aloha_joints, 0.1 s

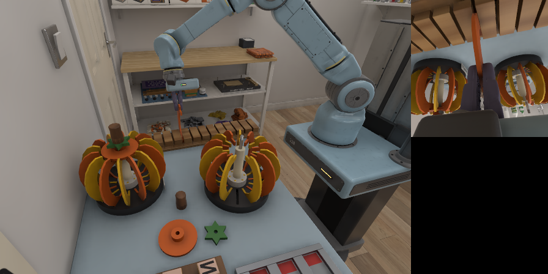R joints 23 42 1 83 1 78 34, 603 -151 979, 0 39 -92, -100 0 0, 4. Torso joints 524. Camera 705 519 1311, -24 -79 -56, -96 28 1
[0.404, 0.735, 0.015, 1.449, 0.013, 1.355, 0.601, 0.06, 0.524]

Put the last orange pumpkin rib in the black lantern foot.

[0.389, 0.776, 0.013, 1.365, 0.000, 1.389, 0.613, 0.00, 0.524]
